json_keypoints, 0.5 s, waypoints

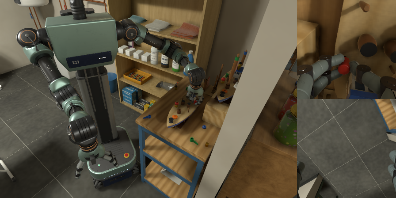R 615 -88 149, 0 0 -100, 0 100 0, 126, tips 0 -75 146, 12 74 147, -12 74 147. L 369 550 105, -15 25 -96, -77 -63 -4, 5, tips 0 11 145, 12 -11 146, -12 -12 146. Base. Camera 1030 -42 785, -73 30 -62, 39 92 0
{"right": {"points": [614.9, -87.8, 268.6, 614.6, -161.1, 148.7, 614.6, -15.0, 148.4], "thumb": [0.0, -74.9, 145.6], "index": [11.5, 73.7, 146.7], "middle": [-11.5, 73.7, 146.7]}, "left": {"points": [387.4, 520.3, 219.5, 358.9, 542.3, 104.3, 378.7, 558.4, 105.3], "thumb": [0.0, 10.9, 144.6], "index": [11.5, -11.5, 146.2], "middle": [-11.5, -11.8, 145.5]}, "base": [0.0, 0.0, 0.000]}

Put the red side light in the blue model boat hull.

{"right": {"points": [615.1, -87.8, 268.4, 614.9, -161.0, 148.6, 614.9, -14.9, 148.3], "index": [11.5, 73.6, 146.7], "middle": [-11.5, 73.6, 146.7]}, "left": {"points": [387.8, 518.6, 206.5, 361.3, 543.5, 91.7, 376.8, 556.1, 92.6], "thumb": [0.0, -2.6, 138.2], "index": [11.5, 2.5, 140.2], "middle": [-11.5, -1.8, 142.5]}, "base": [-0.1, 0.1, 0.000]}
